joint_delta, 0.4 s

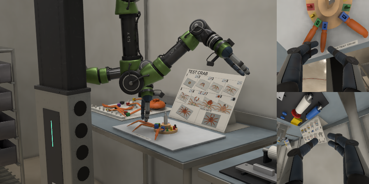R joints 50 -6 138 -40 -84 -92, 314 -603 1229, 46 -54 -71, 72 70 -6, 25, tips 0 -21 145, 12 20 147, -12 21 147. L joints -47 -1 98 37 -95 103, 291 -90 963, -2 8 -100, -64 -77 -5, 24, tips 0 21 145, 12 -20 147, -12 -20 147. Torso joints 816. Base. Camera -1042 -1391 1436, 69 70 -18, 71 -71 -2

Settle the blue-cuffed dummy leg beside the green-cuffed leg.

Rt500500499i500500500m500500500 L499496478499525483501t500500500i500500500m500500500 B500500500
